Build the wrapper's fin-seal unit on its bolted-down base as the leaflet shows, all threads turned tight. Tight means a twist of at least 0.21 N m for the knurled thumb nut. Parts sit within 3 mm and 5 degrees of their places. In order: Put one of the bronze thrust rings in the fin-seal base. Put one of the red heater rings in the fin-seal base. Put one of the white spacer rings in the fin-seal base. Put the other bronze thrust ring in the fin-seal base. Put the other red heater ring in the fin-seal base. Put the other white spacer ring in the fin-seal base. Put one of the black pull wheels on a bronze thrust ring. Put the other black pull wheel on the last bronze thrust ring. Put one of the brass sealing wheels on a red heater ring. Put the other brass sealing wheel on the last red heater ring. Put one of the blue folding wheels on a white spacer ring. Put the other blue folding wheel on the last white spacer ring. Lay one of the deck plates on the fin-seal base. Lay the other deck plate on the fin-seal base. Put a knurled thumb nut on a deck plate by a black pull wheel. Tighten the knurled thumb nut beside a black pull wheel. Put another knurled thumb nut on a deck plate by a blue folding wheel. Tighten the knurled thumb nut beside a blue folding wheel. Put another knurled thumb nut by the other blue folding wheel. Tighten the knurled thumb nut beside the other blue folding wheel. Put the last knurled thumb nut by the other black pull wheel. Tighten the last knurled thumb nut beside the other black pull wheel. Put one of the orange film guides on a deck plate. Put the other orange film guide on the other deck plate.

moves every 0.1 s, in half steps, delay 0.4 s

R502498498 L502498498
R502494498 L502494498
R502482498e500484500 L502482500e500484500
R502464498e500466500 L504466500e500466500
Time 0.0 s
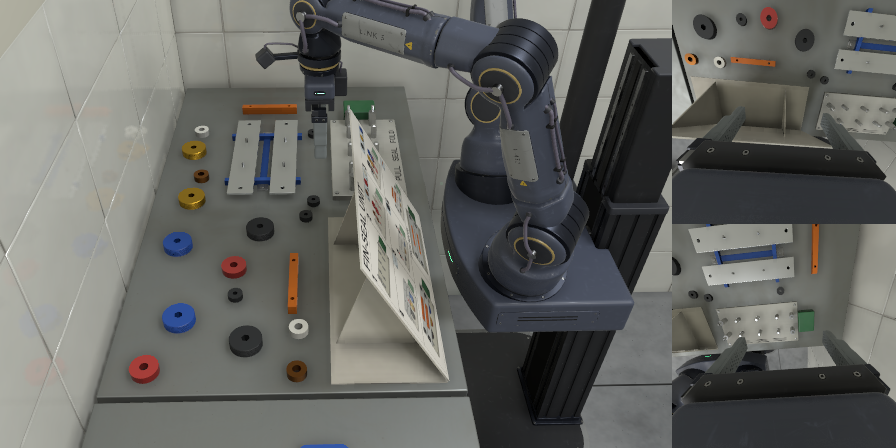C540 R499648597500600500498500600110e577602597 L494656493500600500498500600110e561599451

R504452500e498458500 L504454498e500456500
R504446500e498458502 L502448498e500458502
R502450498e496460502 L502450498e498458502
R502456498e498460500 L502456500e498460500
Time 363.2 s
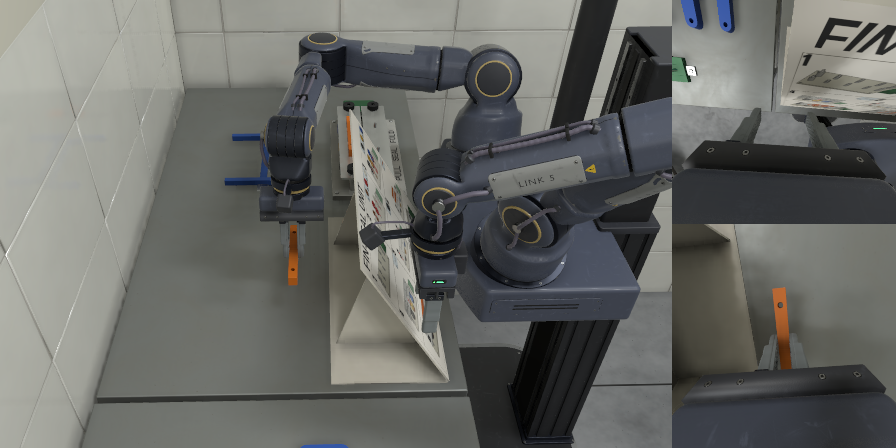C540 R482704473500599483400499497015e495652559 L534679414500600500497500600064e604588399

R516480608e548494593
R522482608e556492593
R530484603e562492587
R536486603e572496589
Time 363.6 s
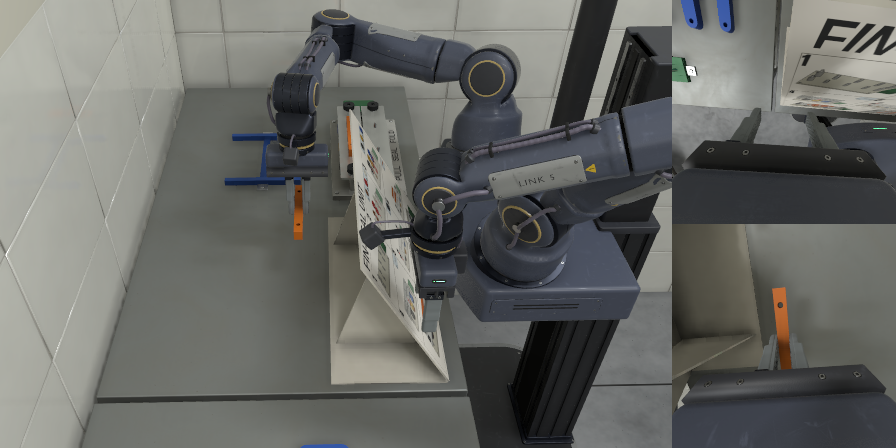C540 R484697492500598482400499497015e500648579 L534679414500600500497500600064e604588399

R542488599e578498583
R550490599e588498580
R556492593e591498570
R564494591e601506568
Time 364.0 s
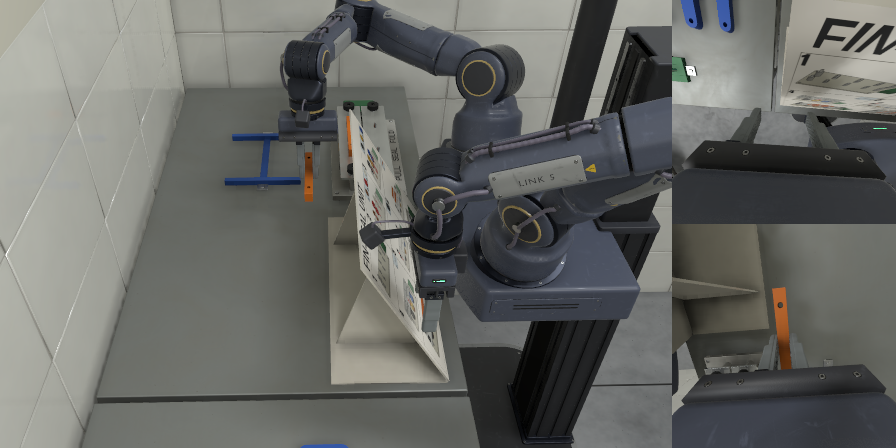C540 R489693518500598482400500497015e512647599 L534679414500600500497500600064e604588398

R566496587e607508560
R570500585e615510552
R570502583e621516544
R570506583e627522534
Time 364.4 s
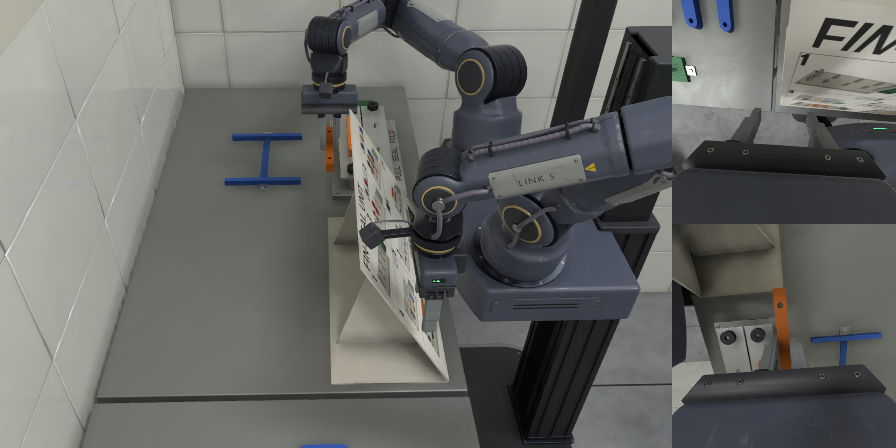C540 R500691539500598482400500498015e531646617 L534679414500600500497500600064e604588399

R565512577
R553522563
R539530547
R522534526
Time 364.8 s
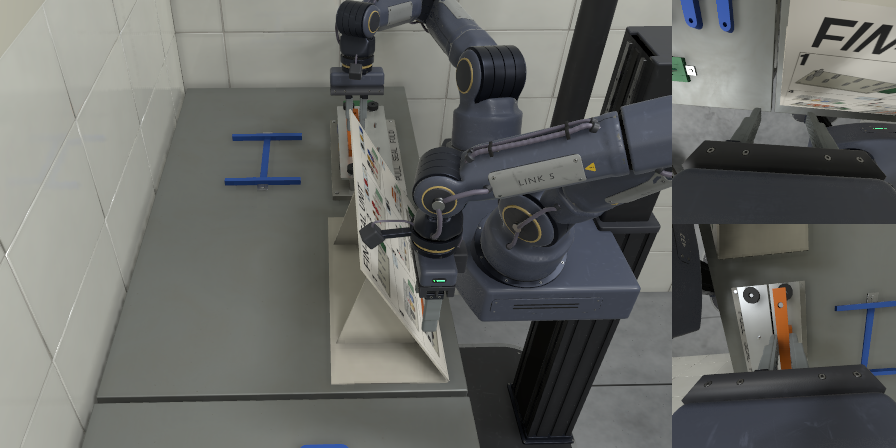C540 R514691558500598482400499497015e556649629 L534679414500600500497500600064e604588399

R510532512
R504516504e508518500
R502504500
hold
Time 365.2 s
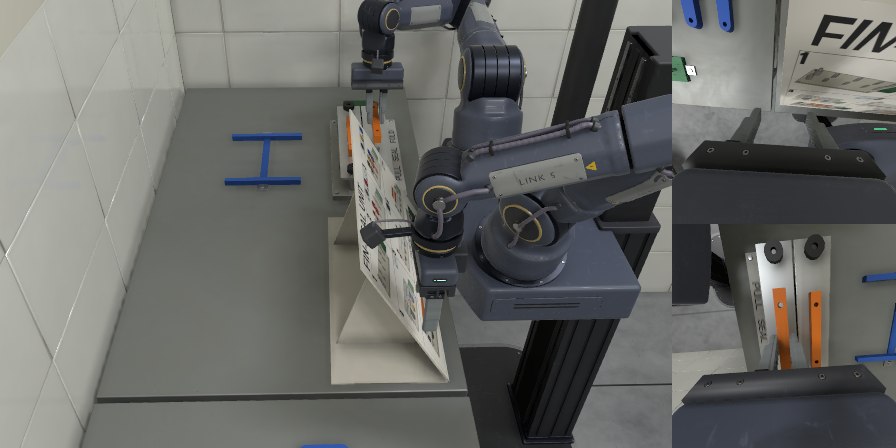C540 R524697570500598482400500497015e579654632 L534679414500600500497500600064e604588399

hold
R500498500
hold
R500498498
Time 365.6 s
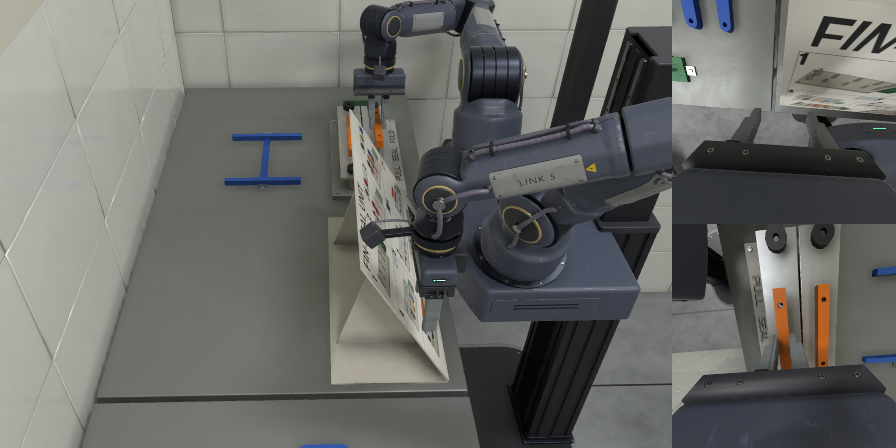C540 R525700571500598483400500497015e582658632 L534679414500600500497500600064e604589398

hold
R500500498
hold
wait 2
R500502500
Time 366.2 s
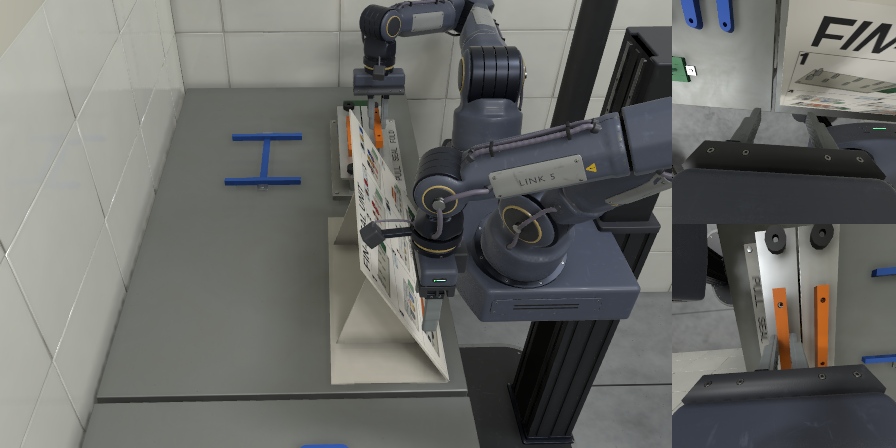C540 R525700571500598483400500497015e582658632 L534679414500600500497500600064e604588399

R502506498
R502510498
R502512498
R500510500
R500510500
R502510500
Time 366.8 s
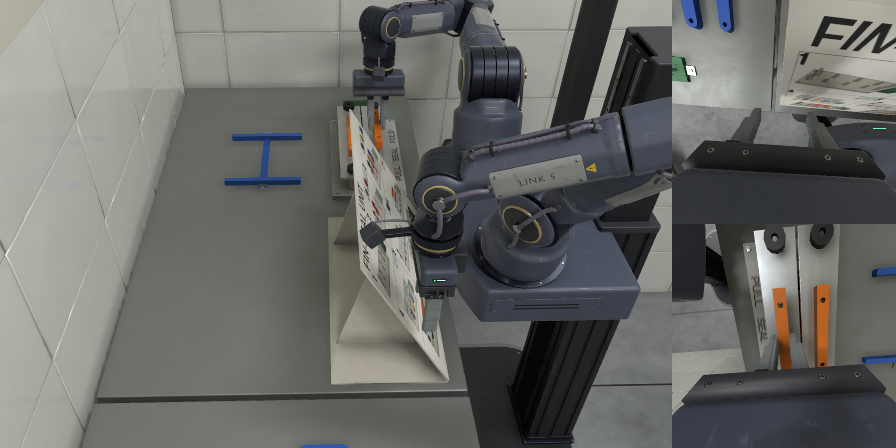C540 R525701571500598483400500497015e582658632 L534679414500600500497500600064e604588399

R502510500
R500510500
hold
hold
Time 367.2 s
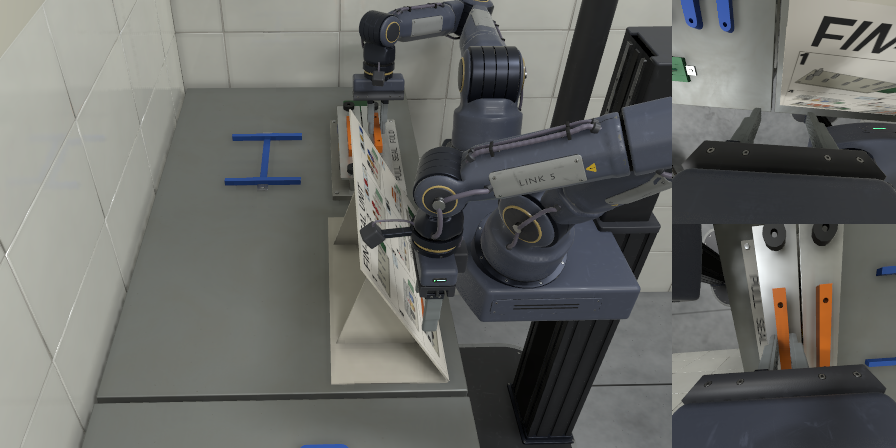C540 R525703571500598483400500497015e582660632 L534679414500600500497500600064e604588399

R502502500500500500531
hold
hold
hold
hold
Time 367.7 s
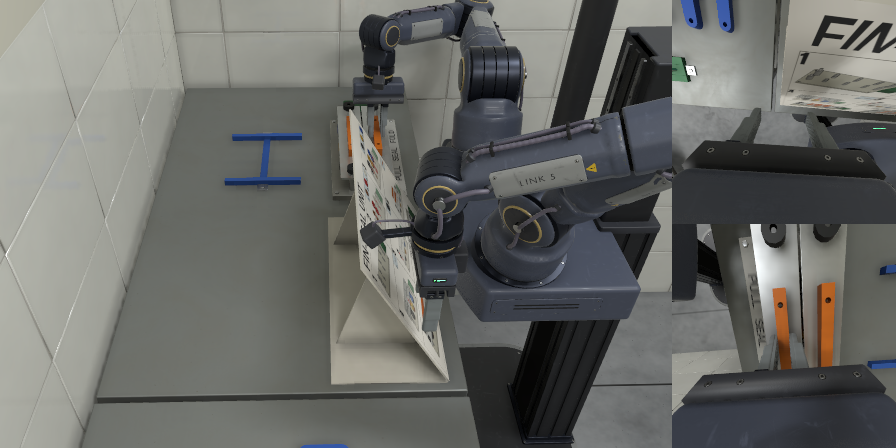C540 R525705571500598483400500497015e583661632 L534679414500600500497500600064e604588399

hold
R500496498
R500478498
R500460502e496482502
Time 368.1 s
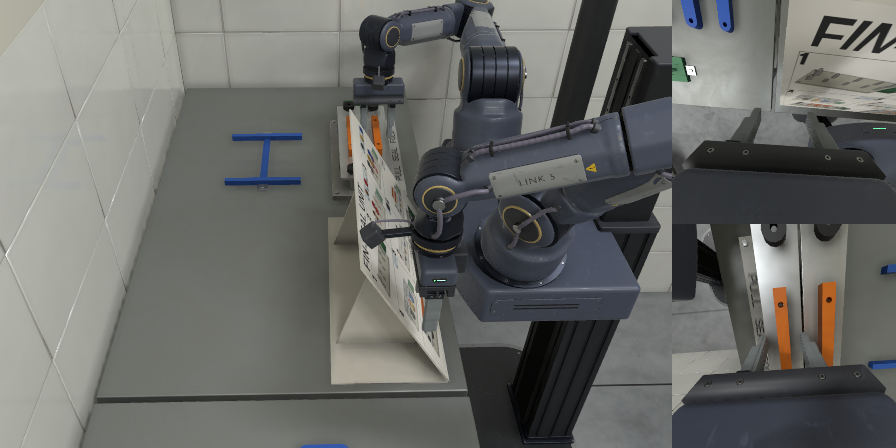C540 R525706571500598483400500497046e583661631 L534679414500600500497500600064e604588399

R500448514
R501442528e522448498
R501442548e544438497
R501442562e552434491
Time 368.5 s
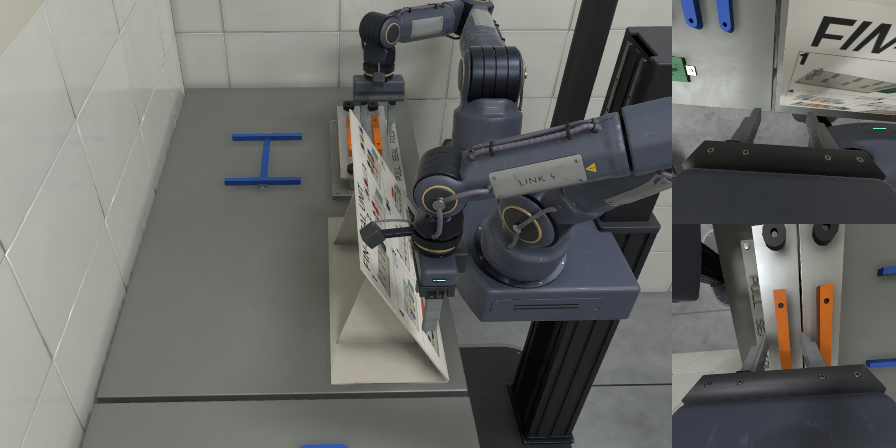C540 R525704570500598482400500497046e582659632 L534679414500600500497500600064e604588399

R499448568e550444489
R499454570e540460489
R499464560e532466489
R499470550e526464490
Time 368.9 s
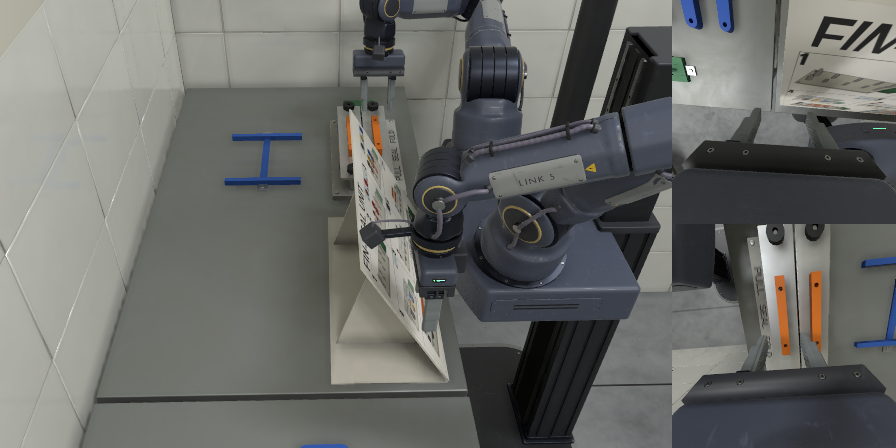C540 R525691578500598483400500497046e587650631 L534679414500600500497500600064e604588399

R499476540e520472492
R501482530
R500490516500500500500
R500496506
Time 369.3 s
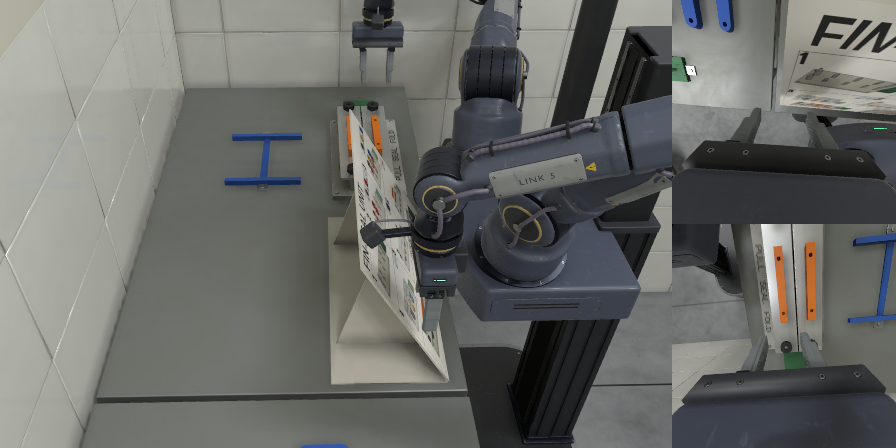C540 R524681593500598482400500497046e596640629 L534679414500600500497500600064e604588399

hold
hold
hold
hold
